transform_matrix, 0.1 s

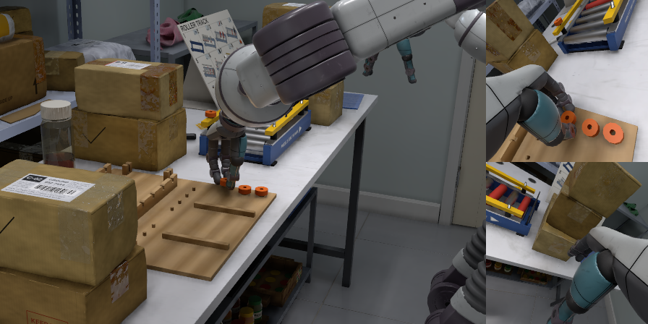R 305 -562 167, 0 0 -100, 94 -34 0, 119, tips 21 -14 152, 30 130 154, 6 130 155. L 591 108 42, 0 0 -100, -70 71 0, 20, tips 21 -36 153, 34 -78 155, 9 -76 154. Base. Camera 146 1513 617, 26 -90 -34, -96 -29 3
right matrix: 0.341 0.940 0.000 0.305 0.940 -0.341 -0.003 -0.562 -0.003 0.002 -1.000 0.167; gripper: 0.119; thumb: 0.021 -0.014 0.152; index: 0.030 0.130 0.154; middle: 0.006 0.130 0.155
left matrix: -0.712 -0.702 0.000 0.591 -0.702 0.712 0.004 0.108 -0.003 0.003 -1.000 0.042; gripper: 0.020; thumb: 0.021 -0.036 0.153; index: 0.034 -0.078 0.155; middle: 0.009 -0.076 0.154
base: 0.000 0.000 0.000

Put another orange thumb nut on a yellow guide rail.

right matrix: 0.341 0.940 0.001 0.304 0.940 -0.341 -0.003 -0.562 -0.003 0.002 -1.000 0.167
left matrix: -0.706 -0.708 0.000 0.591 -0.708 0.706 0.004 0.108 -0.003 0.003 -1.000 0.071; gripper: 0.005; thumb: 0.022 -0.046 0.151; index: 0.033 -0.072 0.154; middle: 0.009 -0.073 0.153
